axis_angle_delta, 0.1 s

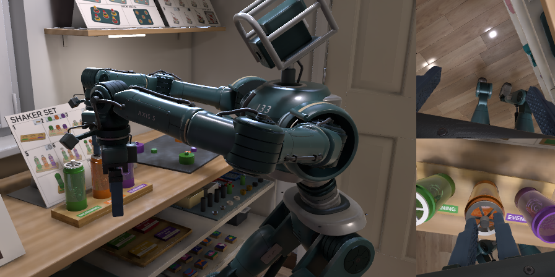R 527 -207 176, 0 0 -100, -44 -90 0, 22. L 502 212 199, 0 0 -100, 0 -100 0, 110. Base. Camera 530 1021 558, -26 -93 -28, -96 26 1

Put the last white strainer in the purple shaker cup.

right position: -2.0 -1.7 1.6; rotation: 0.26 -0.88 0.41 0.1
left position: 0.0 0.0 0.0
base: 0.0 0.0 0.0
